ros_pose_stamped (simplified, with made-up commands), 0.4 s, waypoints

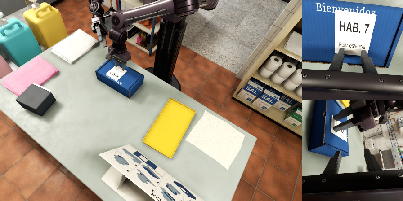R 434 -162 1018, 63 72 -30, 42 1 91, 50. L 464 -21 949, 1 0 -100, 2 -100 0, 36. Base. Camera 998 454 1749, -48 -23 -85, -55 83 9
right_pose: {position: {x: 0.4336, y: -0.1615, z: 1.0184}, orientation: {x: 0.399, y: 0.700, z: 0.581, w: 0.117}}
right_gripper: {position: 0.0498}
left_pose: {position: {x: 0.4641, y: -0.0209, z: 0.9493}, orientation: {x: 1.000, y: 0.012, z: 0.003, w: 0.002}}
left_gripper: {position: 0.0359}
base: {forward: 0.0000, left: 0.0000, turn_left: 0.000}

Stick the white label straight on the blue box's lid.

right_pose: {position: {x: 0.4346, y: -0.1619, z: 1.0178}, orientation: {x: 0.400, y: 0.700, z: 0.580, w: 0.117}}
left_pose: {position: {x: 0.4639, y: -0.0210, z: 0.9398}, orientation: {x: 1.000, y: 0.011, z: 0.002, w: 0.001}}
base: {forward: -0.0001, left: -0.0001, turn_left: 0.000}
